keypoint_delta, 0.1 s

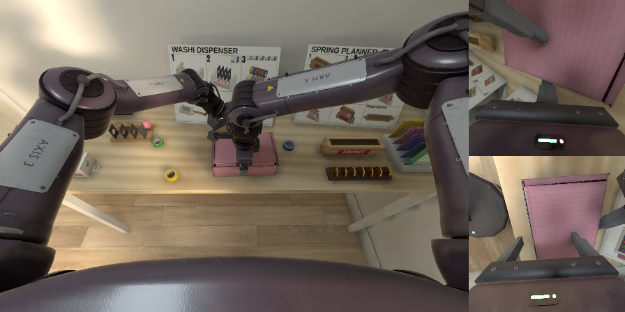R 27 553 362, -1 98 18, -2 -18 98, 99. L 16 574 496, 58 82 -6, -82 57 -7, 0. Base. Head 0 56. Camera 638, 0 83 56, 100 0 0

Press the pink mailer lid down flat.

R500512496500502511500499501 L500500500 B500500500 E501500
